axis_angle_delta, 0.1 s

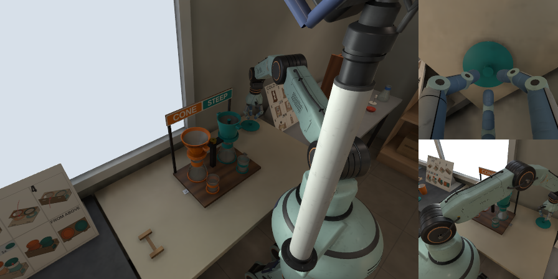R 564 -343 80, -1 1 -100, 93 37 0, 30, tips 0 -23 147, 20 12 146, -20 12 146. Base. Camera -140 573 841, 59 -50 -64, -65 -76 0

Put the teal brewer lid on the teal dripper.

position: 0.2 -0.2 -0.9; rotation: -0.67 -0.74 0.03 0.5; gripper: 3.0; thumb: 0.0 0.0 0.0; index: 0.0 0.0 0.0; middle: 0.0 0.0 0.0
base: 0.0 0.0 0.0
